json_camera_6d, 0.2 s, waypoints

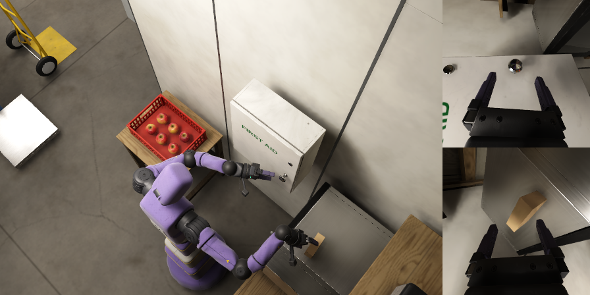R 364 409 1776, 67 41 62, -74 28 61, 68. L 211 125 1823, 98 20 2, -8 29 96, 68. Camera 1934, -6 -40 -92
{"right": {"position": [0.364, 0.409, 1.776], "rotation": [-0.070, 0.868, -0.492, -0.741, 0.285, 0.608], "gripper": 0.068}, "left": {"position": [0.211, 0.125, 1.823], "rotation": [-0.186, 0.937, -0.296, -0.078, 0.286, 0.955], "gripper": 0.068}}

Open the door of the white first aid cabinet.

{"right": {"position": [0.371, 0.412, 1.776], "rotation": [-0.269, 0.892, -0.362, -0.815, -0.011, 0.580], "gripper": 0.068}, "left": {"position": [0.211, 0.124, 1.823], "rotation": [-0.186, 0.937, -0.295, -0.078, 0.285, 0.955], "gripper": 0.068}}
